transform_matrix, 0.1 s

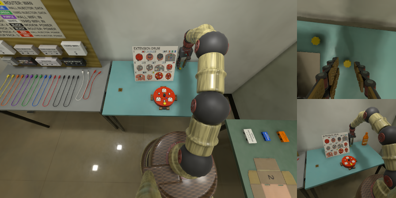R 750 -152 50, 0 0 -100, 6 -100 0, 35. Base. Camera 43 185 856, 45 -4 -89, -8 -100 0
matrix: 0.998 0.055 0.002 0.750 0.055 -0.998 -0.001 -0.152 0.002 0.001 -1.000 0.050; gripper: 0.035
base: 0.000 0.000 0.000

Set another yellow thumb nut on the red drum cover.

matrix: 0.999 0.047 0.000 0.750 0.047 -0.999 -0.009 -0.153 -0.001 0.009 -1.000 0.046
